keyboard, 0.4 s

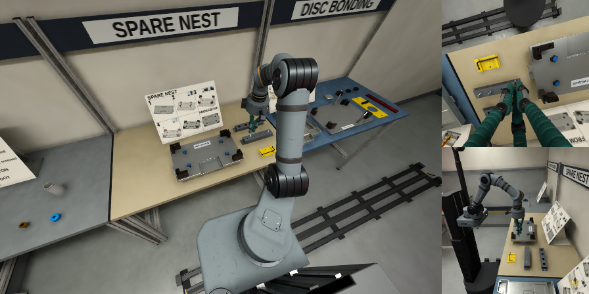R 164 608 599, 0 100 1, -64 1 -77, 8. Base. Head -17 52. Camera 784, 0 78 62, 100 0 0

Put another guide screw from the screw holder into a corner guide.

> a27 s45 q46 x8
